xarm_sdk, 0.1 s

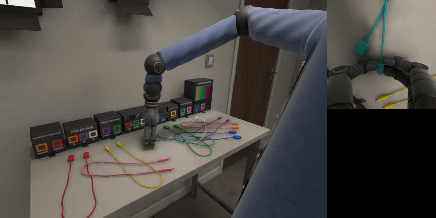R 723 -123 2, 5 9 -99, -89 45 0, 9, tips 0 -19 158, 15 9 158, -15 15 160. Base. Camera 82 250 423, 77 -55 -33, -58 -81 0
arm.set_servo_cartesian([722.9, -122.6, 1.9, -179.7, 5.9, -116.9])
arm.set_gripper_position(49)
arm.move_thumb(0.0, -19.0, 157.8)
arm.move_index(15.2, 9.4, 158.2)
arm.move_middle(-15.2, 15.2, 159.7)
base.move(0.0, 0.0, 0.0)

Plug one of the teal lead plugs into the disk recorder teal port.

arm.set_servo_cartesian([723.1, -123.0, -0.6, -179.6, 6.1, -116.7])
arm.set_gripper_position(0)
arm.move_thumb(0.0, -5.0, 150.2)
arm.move_index(15.2, -0.5, 153.5)
arm.move_middle(-15.2, 3.7, 153.9)
base.move(0.0, -0.1, 0.0)
